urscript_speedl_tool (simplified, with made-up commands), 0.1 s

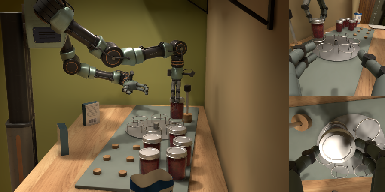R 151 422 1763, -1 100 0, -21 0 -98, 63, tips 0 -41 145, 12 40 147, -12 39 146. L -39 443 1978, 34 12 -93, -94 -1 -34, 79, tips 0 49 146, 12 -47 146, -12 -47 147. Base. Camera 587, 0 23 97, 100 1 0

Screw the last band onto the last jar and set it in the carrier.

right: speedl(in_tool([-0.009, -0.006, 0.083, -0.03, 0.03, 0.00]), a=5)
right: rq_move(158)
right: set_thumb([0.000, 0.000, 0.000])
right: set_index([0.000, 0.000, 0.000])
right: set_middle([0.000, -0.007, -0.014])
left: speedl(in_tool([0.000, 0.000, 0.000, 0.00, 0.00, 0.00]), a=5)
left: rq_move(95)
left: set_thumb([0.000, 0.000, 0.000])
left: set_index([0.000, 0.000, 0.000])
left: set_middle([0.000, 0.000, 0.000])
set_base([0.000, 0.000, 0.00])
